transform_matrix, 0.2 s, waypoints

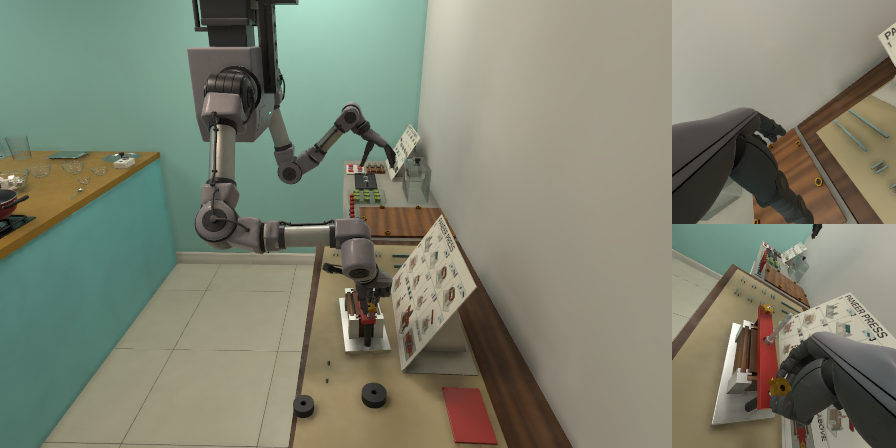R 402 -400 153, 2 0 -100, 40 92 1, 21, tips 15 29 124, 22 65 125, 5 65 125, -12 43 56, -28 40 51. L 450 280 335, 0 0 -100, -100 0 0, 96, tips 15 12 123, 26 -105 124, 5 -106 125, -16 -106 122, -40 -102 103. Base. Camera 355 -1284 788, -4 91 -41, 100 4 0
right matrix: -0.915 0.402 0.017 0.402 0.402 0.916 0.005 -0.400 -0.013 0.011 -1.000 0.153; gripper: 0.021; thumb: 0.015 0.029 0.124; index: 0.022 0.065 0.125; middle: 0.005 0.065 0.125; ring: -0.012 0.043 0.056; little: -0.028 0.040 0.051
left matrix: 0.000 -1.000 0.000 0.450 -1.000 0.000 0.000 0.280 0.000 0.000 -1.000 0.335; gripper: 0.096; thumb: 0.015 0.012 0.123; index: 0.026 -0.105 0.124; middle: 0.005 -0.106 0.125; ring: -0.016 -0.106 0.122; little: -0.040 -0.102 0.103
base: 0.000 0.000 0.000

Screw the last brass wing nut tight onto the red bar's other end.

right matrix: -0.912 0.409 0.018 0.402 0.409 0.913 0.002 -0.399 -0.016 0.010 -1.000 0.151; gripper: 0.007; thumb: 0.017 0.049 0.118; index: 0.021 0.056 0.122; middle: 0.005 0.054 0.121; little: -0.027 0.040 0.051
left matrix: 0.000 -1.000 0.000 0.449 -1.000 0.000 0.000 0.280 0.000 0.000 -1.000 0.335
